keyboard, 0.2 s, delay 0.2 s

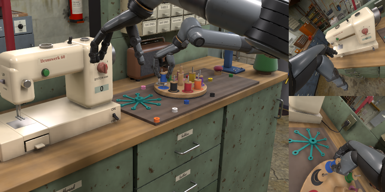R 82 443 1496, 0 100 1, -95 0 30, 20, tips 17 28 123, 25 62 124, 6 66 125, -14 43 56. L -62 242 965, 0 100 0, 95 0 -31, 96, tips 17 13 122, 29 -106 123, 6 -107 125, -18 -107 121. Camera 538, 0 34 94, 100 -1 0

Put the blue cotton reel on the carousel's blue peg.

R> f6 w1 x14 thumb 0 -7 2 middle 0 7 3
